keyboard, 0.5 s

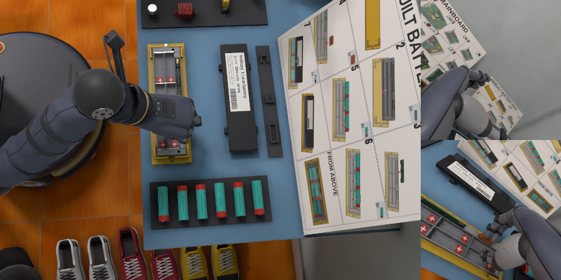R -19 766 260, 0 100 0, 100 0 8, 19, tips 15 30 124, 24 64 125, 6 64 126, -10 40 66, -21 39 59. L -55 461 601, 49 -6 -87, -87 -3 -48, 96, tips 15 12 123, 21 -106 124, 4 -106 125, -13 -107 122, -28 -104 102. Base. Camera 808, 6 96 28, 100 -7 0

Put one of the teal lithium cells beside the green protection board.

R> r12 x1 index 0 -1 0 middle 0 -1 -1
